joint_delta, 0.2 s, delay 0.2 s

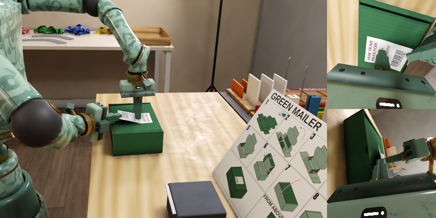R joints 56 41 -110 113 -45 -58 46, 423 -38 99, 76 64 -15, 18 1 98, 0. L joints 98 0 -121 72 120 -70 -1, 495 -19 95, 4 -2 -100, -100 1 -4, 0. Torso joints 359. Base. Camera 357 -1014 542, 20 90 -39, 98 -20 4

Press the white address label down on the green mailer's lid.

R496506484530502466495511 L492498497494492508498500 B500500500
